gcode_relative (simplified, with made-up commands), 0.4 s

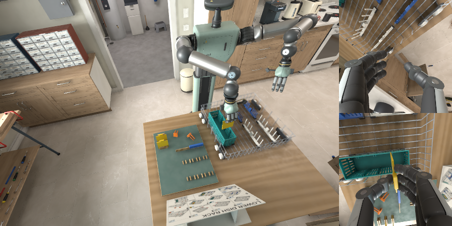R 639 -24 241, 9 12 -99, 99 14 10, 3, tips 0 -12 145, 23 6 147, 0 9 147, -23 7 146. L 471 345 300, 28 1 -96, -73 64 -21, 35, tips 0 27 145, 23 -26 146, 0 -26 146, -23 -26 147. Base. Camera 1220 -365 1014, -66 -3 -75, 6 99 -10

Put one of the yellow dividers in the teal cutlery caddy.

T1 G91 G1 X0.3 Y-0.5 Z-2.9 A0.0 B0.0 C0.0 S0.0
T2 G91 G1 X-0.2 Y-0.9 Z0.3 A0.0 B0.0 C0.0 S35.8
